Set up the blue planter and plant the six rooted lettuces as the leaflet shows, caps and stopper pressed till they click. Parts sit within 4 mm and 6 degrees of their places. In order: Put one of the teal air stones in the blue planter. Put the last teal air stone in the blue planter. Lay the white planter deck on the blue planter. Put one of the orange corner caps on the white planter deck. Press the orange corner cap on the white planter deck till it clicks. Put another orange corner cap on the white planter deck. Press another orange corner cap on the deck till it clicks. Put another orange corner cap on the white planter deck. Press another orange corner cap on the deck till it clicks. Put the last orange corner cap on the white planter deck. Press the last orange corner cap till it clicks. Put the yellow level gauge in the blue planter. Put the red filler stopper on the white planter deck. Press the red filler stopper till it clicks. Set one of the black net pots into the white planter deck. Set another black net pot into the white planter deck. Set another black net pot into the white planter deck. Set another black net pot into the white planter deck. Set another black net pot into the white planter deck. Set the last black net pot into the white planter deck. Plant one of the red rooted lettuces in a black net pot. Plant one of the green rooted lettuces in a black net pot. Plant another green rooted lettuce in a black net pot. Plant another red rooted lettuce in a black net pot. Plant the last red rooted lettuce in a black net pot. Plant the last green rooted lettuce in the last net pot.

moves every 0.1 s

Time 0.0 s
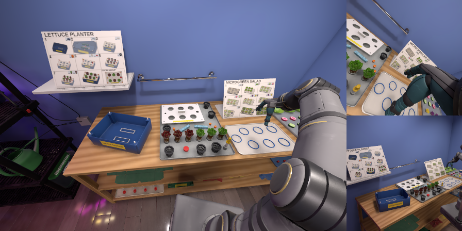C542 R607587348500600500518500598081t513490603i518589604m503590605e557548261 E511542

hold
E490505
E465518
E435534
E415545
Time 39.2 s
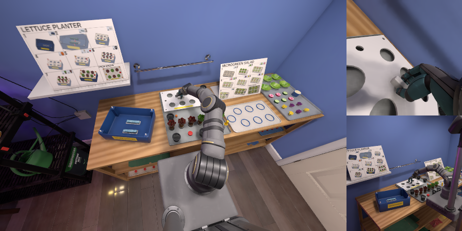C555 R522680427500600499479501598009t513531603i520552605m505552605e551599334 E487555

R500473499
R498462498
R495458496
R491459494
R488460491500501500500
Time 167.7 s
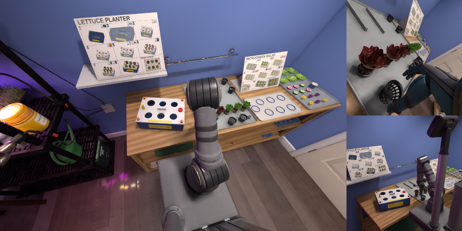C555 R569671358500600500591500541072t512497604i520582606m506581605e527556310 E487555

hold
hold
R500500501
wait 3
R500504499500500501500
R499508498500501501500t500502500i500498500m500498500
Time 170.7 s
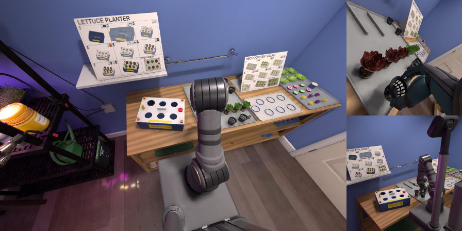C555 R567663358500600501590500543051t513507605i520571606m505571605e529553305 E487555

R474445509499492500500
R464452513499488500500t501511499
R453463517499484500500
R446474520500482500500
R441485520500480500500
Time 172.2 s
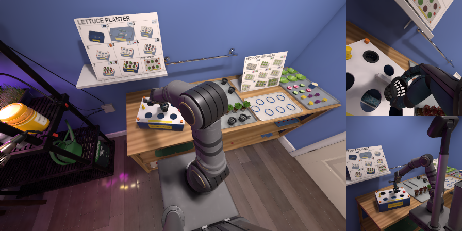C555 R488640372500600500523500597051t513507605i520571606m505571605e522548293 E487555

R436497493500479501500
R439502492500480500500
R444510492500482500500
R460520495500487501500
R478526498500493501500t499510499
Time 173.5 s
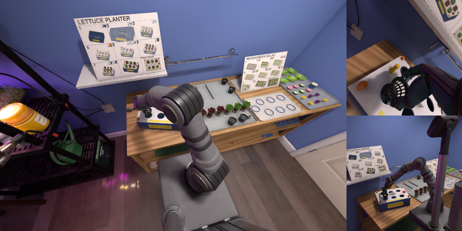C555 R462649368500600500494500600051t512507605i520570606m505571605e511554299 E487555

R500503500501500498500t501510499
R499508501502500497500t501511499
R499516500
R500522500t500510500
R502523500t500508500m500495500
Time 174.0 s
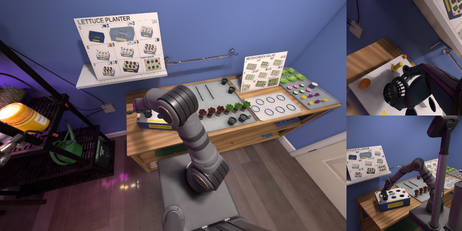C555 R461654368502600501494499600051t513507604i520570606m505571605e508557300 E487555

R501521500t500506500i499498500m500496500
R501513501t500502500i500499500m500499500
Rt500499500i500501500m500500499
R501501501t500499500i500501500m500501500
Rt500499500i500502500m500502500
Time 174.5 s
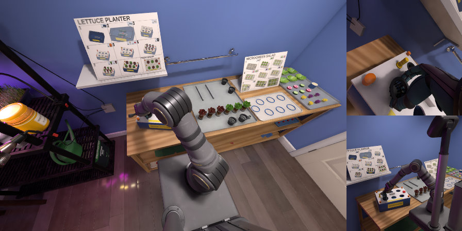C555 R461660368502600501494499600054t513505604i520571606m505572605e505559301 E487555

Rt500498500i500503500m500503500
Rt500494500i500506500m500506500
Rt500495500m500505500
Rt500497500m500503500
hold
hold
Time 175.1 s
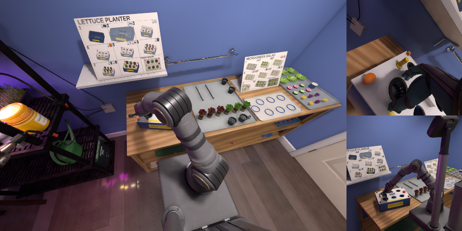C555 R461660368502600501494499600065t513500604i520578606m505578605e505559301 E487555

hold
R504484500500501500500
R511470500500503500500t500497500i500504500m500503500
R529468500500509500500
R547479500500515500500m500503500
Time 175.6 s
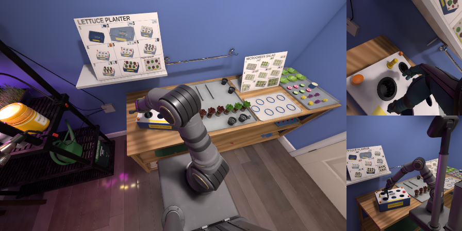C555 R468651368502600502501498600071t513498604i520581606m505581605e510555298 E487555

R560491500500520500500
R565498500500521500500
R566501500499521500500
R566502500499521500500
R566502500500522500500
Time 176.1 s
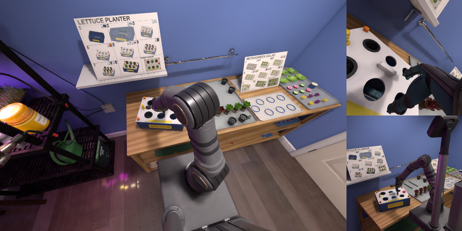C555 R497650368502600500534499594072t513497604i520582606m506581605e518549294 E487555

R566502500500522500500
R566502500500521500500
R565502500500521500500
R566502500500521500500
R565502500500521500500
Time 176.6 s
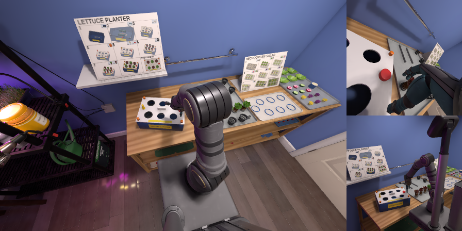C555 R528651368501600500563499577072t513497604i520582606m506581605e524548293 E487555

R566502500500521500500
R565502500500521499500
R565502500500521499500e512503512
R565502500500521500500
R566502500500522500500
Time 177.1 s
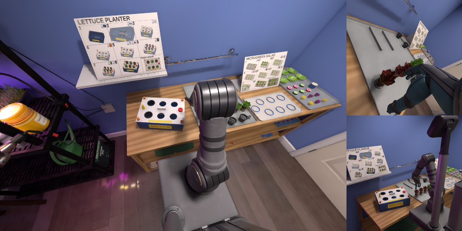C555 R558652368501600500586499552072t513497604i520582606m506581605e529549298 E487555

R566502500500522500500
R565502500500521500500
R565502500500521500500
R565502500500521500500
R565503499500521500500
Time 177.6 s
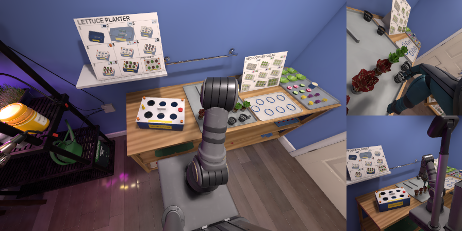C555 R588654367500600499598500519072t513497604i520582606m506581605e536553307 E487555

R565504500501521500500
R564508500501520499500
R556521500500518499500
R545535499500514499500
R528540500500509500500
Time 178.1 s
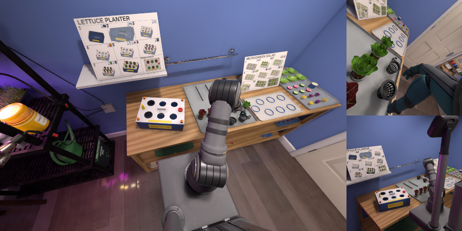C555 R614663367500600499600500491072t513497604i520582606m506581605e547565319 E487555

R514536500
R504523501
R501511500501500499500
hold
hold
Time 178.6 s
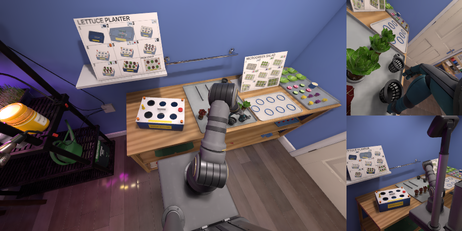C555 R616671367500600500599500489072t513497604i520582606m506581605e550572324 E487555

R499499500
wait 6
R499499500
hold
hold
R500500500
hold
hold
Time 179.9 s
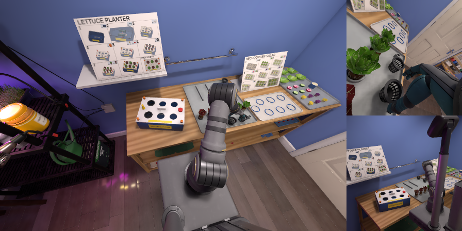C555 R616670367500600500599500489072t513497604i520582606m506581605e549572324 E487555

R500504500
R499509501t500502500i500499500m500498500e504505502
R499514501t500503501i499500500m500499500e505508504
R500515501t500507501i500498500m500497500e504509505
R500510500t500499500i500500499m499500500e501507504
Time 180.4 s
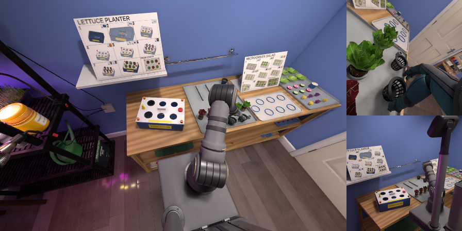C555 R616675367500600500599500489066t513501605i520580606m505580605e551574325 E487555

Rt500503500i500499500m500498500e500503502
Rt500498499m500499500
R500500500t500501500i500499500m500498500
Rt500505500i500496500m500496500
Rt500503500m500495500
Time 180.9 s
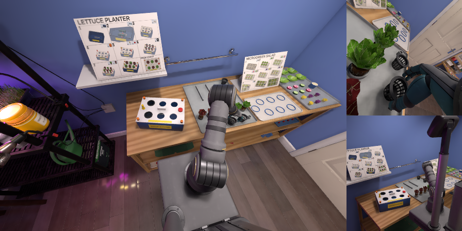C555 R616676367500600500599500489061t513503605i520578606m505577605e551575326 E487555

Rt500503500i500496500m500495500
Rt500502500i500496500m500495500
Rt500503500i500496500m500496500
Ri500496500m500499500
Rt500500499i500501500m500499500
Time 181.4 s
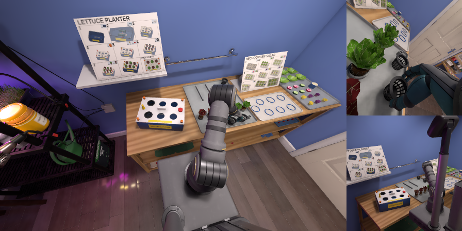C555 R616676367500600500599500489055t513505605i520573605m505572605e551575326 E487555

Rt500504500i500499500m500497500
Rt500508500i500497500m500495499
Rt500510500i500496500m500494499
Rt500511500i500494500m500492499
hold
hold
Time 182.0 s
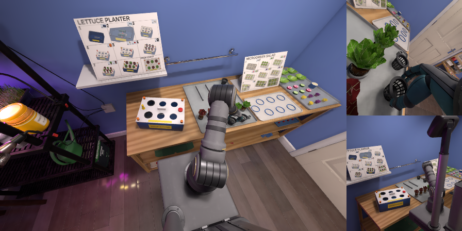C555 R616676367500600500599500489052t513506605i520571606m505571605e551575326 E487555

R499484500t500511499
R497468501
R491452502500498500500
R482447504500496501500
R468451507500492501500
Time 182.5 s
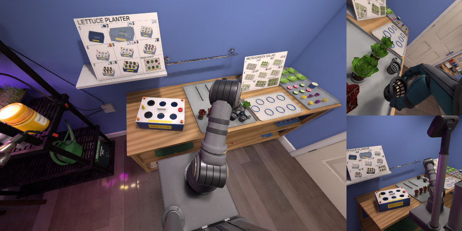C555 R611659368500600500600500492052t513506604i520571606m505571605e548565320 E487555

R456460510500490500500
R446474512499487500500
R441484513499486500500
R439490514499485500500
R438492514500486500500
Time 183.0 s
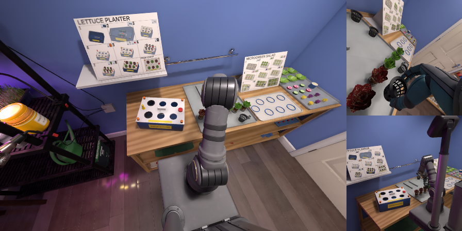C555 R586649374500600500599500514052t513506604i520571606m505571605e537555310 E487555

R438493514500486500500
R438494514500486501500
R438494514499485501500
R439494514500485500500
R439494514500485500500
